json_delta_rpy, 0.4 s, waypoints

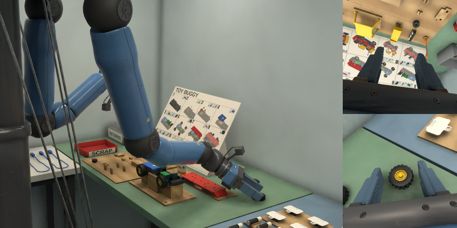R 616 -222 20, 59 -61 -53, -71 -70 0, 62. L 441 282 175, 50 7 -87, -14 99 0, 56. Base. Camera -414 -1189 595, 56 80 -23, 82 -57 2

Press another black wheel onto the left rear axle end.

{"right": {"position": {"x": -0.1, "y": -0.3, "z": -2.3}, "grip": 0.23}, "left": {"position": {"x": -0.3, "y": 0.0, "z": 0.1}}, "base": {"forward": 0.2, "left": -0.1, "turn_left": 0.0}}
